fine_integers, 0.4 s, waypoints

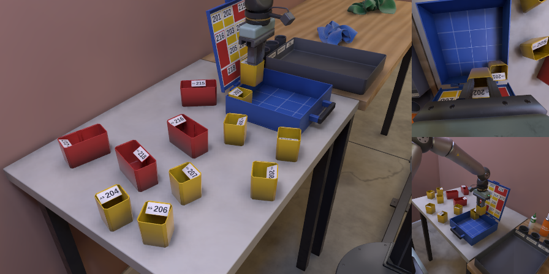R 62 -545 129, 0 0 -100, 100 0 0, 29. Camera 891 -95 540, -65 -50 -57, -59 81 -3
6212,-54469,12864,22215,22146,31,2924

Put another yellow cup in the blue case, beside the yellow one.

6420,-54384,11923,22222,22151,15,3210
